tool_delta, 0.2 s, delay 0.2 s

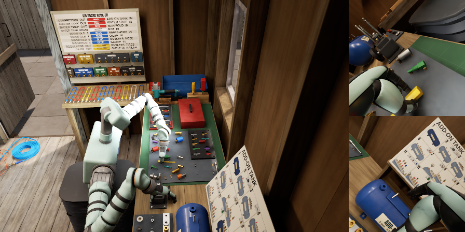R -73 1000 709, 0 100 0, 100 0 5, 81, tips 13 -10 103, 18 89 104, 3 90 105. L -117 1334 1258, -6 100 0, 0 0 100, 6, tips 13 -25 104, 13 -50 105, 5 -37 60. Base. Camera 1359, -1 60 80, 100 2 0

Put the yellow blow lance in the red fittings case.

R500500500t500500500i500500500 L507526444500500500494t501488497i502512496m500500496 B500500500
